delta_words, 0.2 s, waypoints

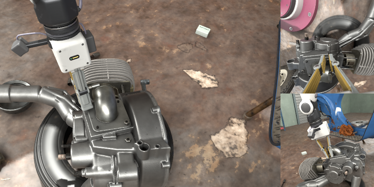R -71 548 389, 19 96 -18, -40 25 88, 13. Camera 871, 8 79 60, 99 -10 0

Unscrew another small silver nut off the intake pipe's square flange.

R down 1 away 2 cw 7 tipright 1 open 15
